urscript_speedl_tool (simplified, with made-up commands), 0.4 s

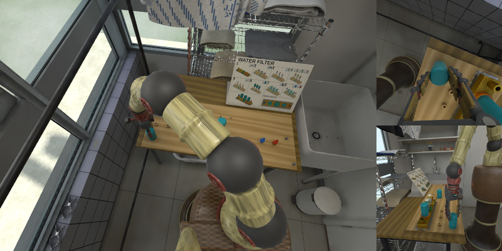R -222 967 438, 0 100 -1, -26 1 97, 51. Base. Camera 1069, 0 90 44, 100 0 0

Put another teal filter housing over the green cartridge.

speedl(in_tool([-0.021, 0.013, -0.079, 0.00, 0.00, -0.08]), a=5)
rq_move(174)
set_base([0.000, 0.000, 0.000])
